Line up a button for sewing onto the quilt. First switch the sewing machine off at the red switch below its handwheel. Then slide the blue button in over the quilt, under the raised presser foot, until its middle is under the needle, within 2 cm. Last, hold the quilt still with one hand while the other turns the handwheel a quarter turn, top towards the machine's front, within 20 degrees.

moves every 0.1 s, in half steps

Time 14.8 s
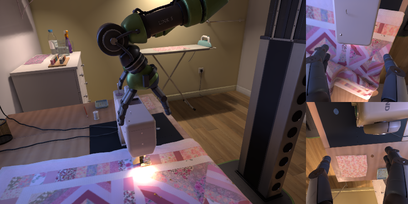C524 R468584483500600500405500470126t500425646i512574647m488574647e529498502 L488569378500600500595500530126t500575645i512426647m488426647e548481394

R504498500 L506496501
hold
hold
L508496502
R503496502
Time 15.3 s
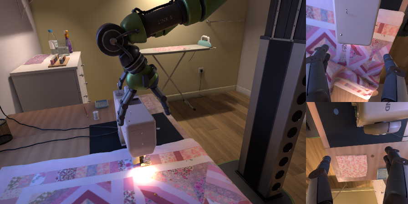C524 R468584483500600500405500470126t500425646i512574647m488574647e529498502 L487569378500600500595500530126t500575645i512426647m488426647e548480394

hold
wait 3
Rt500501500i500499500m500499500 Lt500499500i500501500m500501500
R502498501498498503500t500505500i500495500m500495500 L505496499498502503500t500491500i500509500m500509500
R500498504494496506500 L503496495497506505500t500488500i500512500m500512500
R497498510488490512500t500504500i500496500m500496500 L501498491494514510500t500489500i500511500m500511500
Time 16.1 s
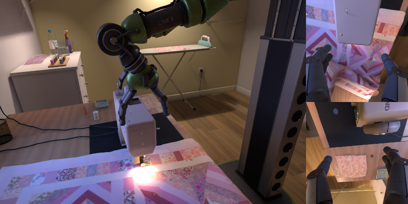C524 R468584483500600500405499470125t500428646i512570647m488570647e530499502 L487569377500600500596500529121t500570646i512432647m488432647e549482395

R496496514485486517500t500504500i500496500m500496500 L495498485491520515500t500489500i500511500m500511500
R491496518479480523500t500504500i500496500m500496500 L495500481486528522500t500489500i500511500m500511500
R490494520477478526500t500504500i500496500m500496500 L496498479483532525500t500489500i500511500m500511500
R489494522473476528500t500504500i500496500m500496500 L501498479483536525500t500489500i500511500m500511500
R488492521473474528500t500504500i500496500m500496500 L503498483481536524500t500489497i500511496m500511496
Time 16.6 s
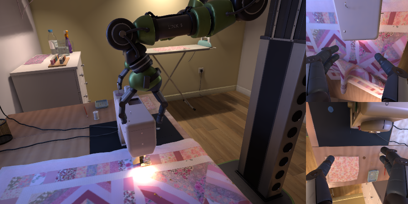C524 R465583486485598484411480459111t500435646i512563647m488563647e540508508 L485570373485598492598516510084t500551646i512450647m488450647e559496398

R488490521473472528500t500504499i500497499m500497499 L507500485481538524500t500489493i500511492m500511492
R489486519473472528500t500504499i500497499m500497499 L512498488481538524500t500488487i500513486m500513486
R490484517474472527500t500504500i500496500m500496500 L517498492479538523500t500488486i500512487m500512487
R492484516474472527500t500505500i500495500m500495500 L521496496480538521500t500489490i500511491m500511491
R491482515474470527500t500506500i500495500m500495500 L525496501480540521500t500499500i500499500m500499500
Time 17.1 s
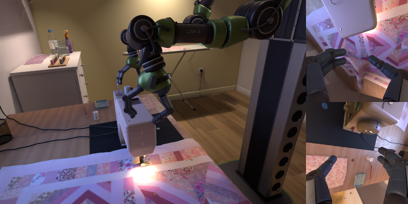C524 R462581489473588462427455449098t500442645i512557647m488557647e550514515 L487569371466593486593531480045t500532631i512470631m488470631e574508403

R492482514473470526500t500505500i500495500m500495500 L528496503481540519500t500496497i500502498m500502498
R490480513474470524500t500505500i500495500m500495500 L532496505481540519500t500497498i500502499m500502499
R493480512474470524500t500506500i500495500m500495500 L534494509481540516500t500493496i500506497m500506497
R494478510474470524500i500495500m500495500 L537494513481540516500t500493497i500506498m500506498
R496476507474468524500t500505500i500495500m500495500 L542492516481542516500t500499500i500501500m500501500
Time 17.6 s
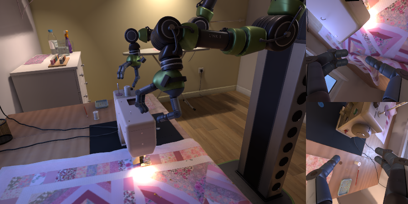C524 R460577491469574440448434446083t500450645i512550646m488550646e554517520 L492568372451586486578537450034t500526628i512474629m488474629e591518408

R497476505473468521500t500505500i500495500m500495500 L544492520482542517500t500502501i500499501m500499501
R495474504473468521500t500505500i500495500m500495500 L546492521482542517500t500503502
R495474501473470521500t500505500i500495500m500495500 L545492523482542517500
R496472500473470521500t500505500i500495500m500495500 L545492525482542517500
R498472496473470521500t500505500i500495500m500495500 L546492528483542516500
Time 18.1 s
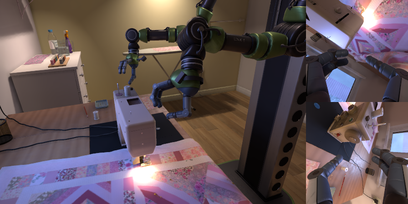C524 R458571491475556421471418451069t500457645i512543646m488543646e553516523 L501567376438578493555537425037t500527629i512474630m488474630e610523413

R498472496473470521500t500505500i500495500m500495500 L546492528483542516500
R497472493473470521500t500505500i500495500m500495500 L545492530485542517500
R496472491471470520500t500505500i500495500m500495500 L542492530484542518500
R498472487471470520500t500505500i500495500m500495500 L541492532484542518500
R498472487471470520500t500505500i500495500m500495500 L540492531484540518500
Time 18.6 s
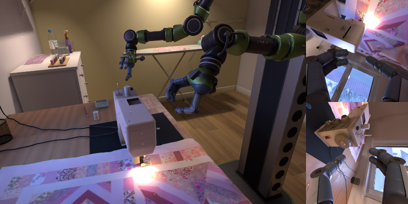C524 R458565489488536408493407465054t500464645i512536646m488536646e549514526 L509565383429570505526532409037t500527629i512474630m488474630e628525417

R498472485470470522500t500505500i500495500m500495500 L534494528485538517500
R497470482472472523500t500505500i500495500m500495500 L529494525488534516500
R497474482473474521500t500505500i500495500m500495500 L521496520490526513500
R497476482477476519500t500505500i500495500m500495500 L515496514495518509500
R499482486482482515500t500505500i500495500m500495500
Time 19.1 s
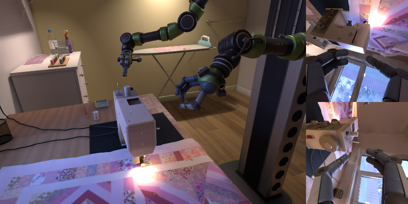C524 R457560486502518402512402482042t500471645i512530647m488530647e540509528 L514564388425564515503526403037t500527629i512474630m488474630e639523420

R502486489488488509500t500505500i500495500m500495500
R501492494494494506500t500505500i500495500m500495500
Rt500505500i500495500m500495500 L503500499499500502500
Rt500505500i500495500m500495500
Rt500505500i500495500m500495500
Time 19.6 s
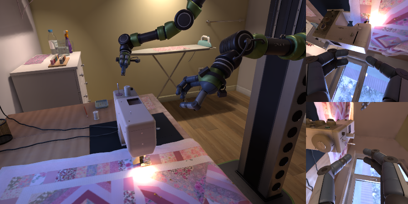C524 R457558484508511401518402490026t500479645i512522647m488522647e538507528 L515564389424563517499525403037t500527629i512474630m488474630e640523421

Rt500505500i500495500m500495500 L503498499
Rt500505500i500495500m500495500
Rt500505500i500495500m500495500
Rt500505500i500495500m500495500
R505496499t500505500i500495500m500495500 L504498500
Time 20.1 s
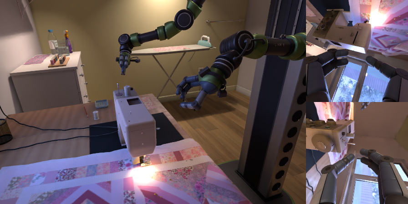C524 R457558484508511401518402490012t500486645i512515647m488515647e538507528 L515564389424563517499525403037t500527629i512474630m488474630e640523421

Rt500505500i500495500m500495500
Rt500505500i500495500m500495500
Rt500505500i500495500m500495500
Ri500495500m500495500
Ri500495500m500495500
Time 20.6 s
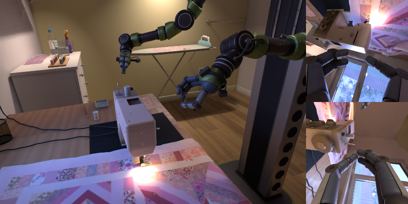C524 R457558484508511401518402490000t500494645i512508647m488508647e538507528 L515564389424563517499525403037t500527629i512474630m488474630e641523421

Rt500503499i500497499m500497499
R503500499t500508497i500495498m500495498 L503502499
R503508499t500511495i500493496m500493496e495506501 L503508499e496510500
R503520499t500507497i500495498m500495498e495518501 L503522499e496524500
R503534499t500501500i500499500m500499500e495534501 L503536499e496540500
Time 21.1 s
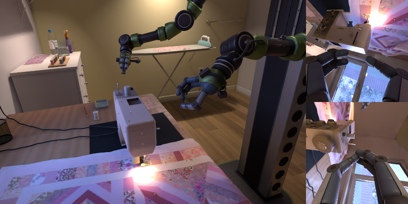C524 R457559484508511401518402490000t500497644i512505646m488505646e538508528 L515565389424563517499525403037t500527629i512474630m488474630e641524421

R502548501i500499500m500499500e495544501 L501548498e496548500
R502560501e490546501 L501560498e496554500
R503562499t500501499e490548501 L503562499e497554501
R503558499e493548500 L503558499e498554499
R503552499e496550500 L503554499e498554499
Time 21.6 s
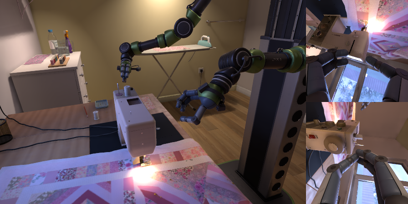C524 R457571484508511401518402490000t500496645i512505647m488505647e537518528 L515577389424563517499525403037t500527629i512474630m488474630e641534421

R504552500e496550500 L503552499e498554499
R504550500i500498499m500498499e497550501 L503550499e498554499
R503548499e497550501 L503548499e498552499
R503550499t500502499e496550500 L502550501e498552499
R503548499e496550500 L502550501e498554499
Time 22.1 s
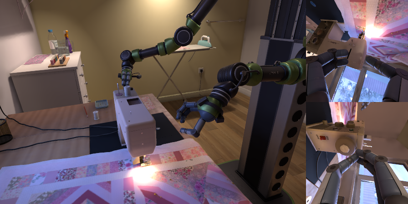C524 R457582484508511401518402490000t500496645i512505646m488505646e537529528 L515588388424563517499525403037t500527629i512474630m488474630e641545421

R503550499e496550500 L502552501e497554498
R503548499e497550501 L503548499e497554501
R503550499e496550500 L503550499e497554501
R503548499e496550500 L503550499e497554501
R503548499e497550501 L503550499e497554501
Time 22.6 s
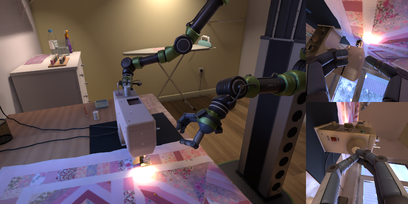C524 R457592484508511401518402490000t500496645i512505646m488505646e537539528 L515598389424563517499525403037t500527629i512474630m488474630e641556421

R503548499e497550501 L503548499e496554500
R503550499e496550500 L503550499e496554500
R503548499e496550500 L503550499e497554498
R503546499e497550501 L500548500e497554498
R503538499e500552500 L500540500e497552498
